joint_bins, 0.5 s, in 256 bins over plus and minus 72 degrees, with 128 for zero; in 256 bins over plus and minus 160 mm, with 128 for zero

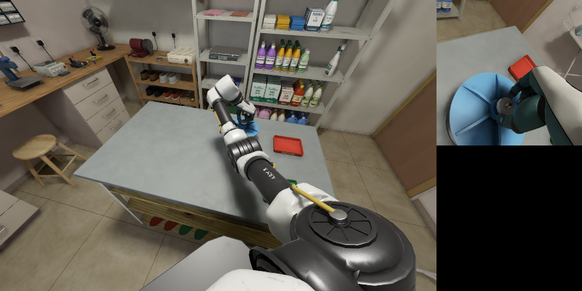R joints 56 19 48 -27 -107 91, 535 -513 971, 0 0 -100, -41 -91 0, 15, tips 15 26 126, 15 68 127, 6 44 74, -10 40 66, -21 39 59. Torso joints 358. Base. Head -33 45. Camera 76 -48 1460, 57 -38 -73, -54 -84 2

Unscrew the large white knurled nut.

95 145 184 170 152 56 0 129 138 124 129 119 124 128 128 123 128 128 124 128 128 125 128 128 128 128 128 128
